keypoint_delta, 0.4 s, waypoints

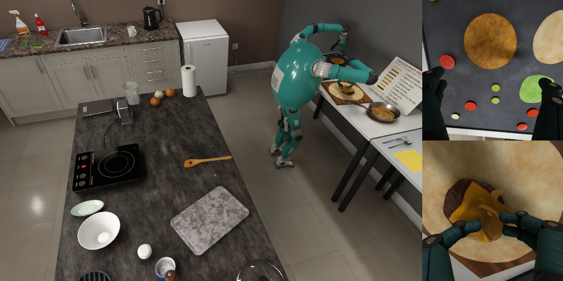R 1134 1246 1960, 8 100 -4, -88 9 46, 26, tips 0 -24 130, 12 17 130, -12 21 130. L 1224 1176 2463, 0 100 0, 37 0 -93, 126, tips 0 84 140, 12 -82 141, -12 -83 142. Base. Camera 2151, 0 69 72, 100 0 0

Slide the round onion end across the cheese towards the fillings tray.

R500506500487501507513498494t500502499i500499500m500498499 L500500500t500500500i500500500m500500500 B500500500
